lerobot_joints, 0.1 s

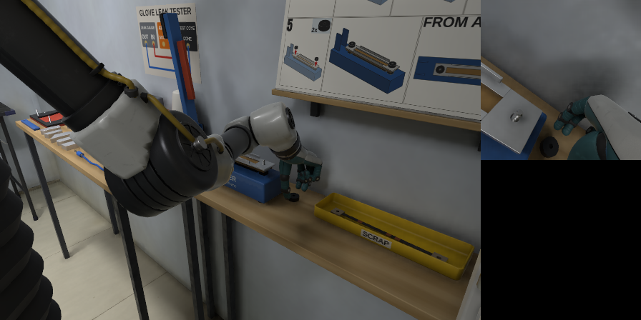R joints 9 32 70 10 -51 39, 455 -540 32, 0 0 -100, 77 -64 0, 42, tips 15 18 124, 24 75 126, 7 75 125, -10 40 66, -21 39 59. Torso joints 454. Base. Camera -236 -478 424, 91 9 -41, 8 -100 -3
{"j1.pos": 9.0, "j2.pos": 31.9, "j3.pos": 70.1, "j4.pos": 9.5, "j5.pos": -50.9, "j6.pos": 38.5, "grip.pos": 44, "thumb_x.pos": 14.9, "thumb_y.pos": 18.5, "thumb_z.pos": 124.2, "index_x.pos": 23.7, "index_y.pos": 75.1, "index_z.pos": 125.6, "middle_x.pos": 6.8, "middle_y.pos": 75.5, "middle_z.pos": 124.9, "ring_x.pos": -9.9, "ring_y.pos": 40.2, "ring_z.pos": 66.1, "little_x.pos": -21.5, "little_y.pos": 38.9, "little_z.pos": 59.2, "t1.pos": 454.3, "forward.pos": 0.0, "left.pos": 0.0, "turn_left.pos": 0.0}

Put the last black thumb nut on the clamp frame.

{"j1.pos": 9.7, "j2.pos": 30.9, "j3.pos": 67.4, "j4.pos": 8.7, "j5.pos": -48.7, "j6.pos": 38.1, "grip.pos": 44, "thumb_x.pos": 15.0, "thumb_y.pos": 18.3, "thumb_z.pos": 124.2, "index_x.pos": 23.6, "index_y.pos": 75.1, "index_z.pos": 125.6, "middle_x.pos": 6.8, "middle_y.pos": 75.5, "middle_z.pos": 124.9, "ring_x.pos": -9.9, "ring_y.pos": 40.3, "ring_z.pos": 65.6, "little_x.pos": -21.2, "little_y.pos": 38.9, "little_z.pos": 59.2, "t1.pos": 454.3, "forward.pos": 0.0, "left.pos": 0.0, "turn_left.pos": 0.0}
